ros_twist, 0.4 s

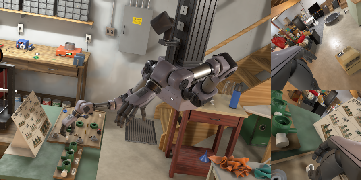R 496 -446 53, 0 0 -100, 98 18 0, 28, tips 15 26 125, 22 68 126, 5 68 125, -11 41 66, -27 37 59. L 592 425 634, 0 0 -100, -100 0 0, 96, tips 15 12 123, 26 -105 124, 5 -106 125, -16 -106 122, -40 -102 103. Base. Camera 1176 1268 1148, -53 -77 -36, -85 51 16

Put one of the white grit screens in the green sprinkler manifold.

right_twist: {linear: {x: -0.001, y: -0.004, z: -0.042}, angular: {x: 0.00, y: 0.00, z: 0.00}}
right_gripper: {position: 0.024}
right_thumb: {thumb_x: 0.000, thumb_y: 0.006, thumb_z: 0.001}
right_index: {index_x: 0.000, index_y: -0.010, index_z: 0.000}
right_middle: {middle_x: 0.000, middle_y: -0.008, middle_z: 0.000}
right_ring: {ring_x: 0.000, ring_y: 0.000, ring_z: 0.000}
right_little: {little_x: 0.000, little_y: 0.000, little_z: 0.000}
left_twist: {linear: {x: 0.000, y: 0.000, z: 0.000}, angular: {x: 0.00, y: 0.00, z: 0.00}}
left_gripper: {position: 0.096}
left_thumb: {thumb_x: 0.000, thumb_y: 0.000, thumb_z: 0.000}
left_index: {index_x: 0.000, index_y: 0.000, index_z: 0.000}
left_middle: {middle_x: 0.000, middle_y: 0.000, middle_z: 0.000}
left_ring: {ring_x: 0.000, ring_y: 0.000, ring_z: 0.000}
left_little: {little_x: 0.000, little_y: 0.000, little_z: 0.000}
cmd_vel: {linear: {x: 0.000, y: 0.000}, angular: {z: 0.000}}
